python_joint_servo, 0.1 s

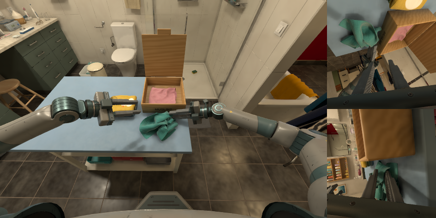R joints 47 46 -74 97 -52 28 24, 586 -52 40, 18 92 -35, -27 -29 -92, 21. L joints 36 62 -48 137 62 -39 -12, 514 126 196, 45 -76 -47, 89 34 30, 40. Torso joints 768. Base. Head 0 50. Camera 132 0 639, 64 0 -77, 0 -100 0
right.servo_j([0.815, 0.798, -1.293, 1.697, -0.901, 0.496, 0.416])
right.gripper.move(0.021)
left.servo_j([0.635, 1.084, -0.834, 2.391, 1.084, -0.683, -0.217])
left.gripper.move(0.040)
torso.move(0.768)
base.move(0.000, 0.000, 0.000)
head.move(-0.002, 0.872)

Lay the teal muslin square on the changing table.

right.servo_j([0.802, 0.798, -1.288, 1.692, -0.897, 0.500, 0.403])
right.gripper.move(0.016)
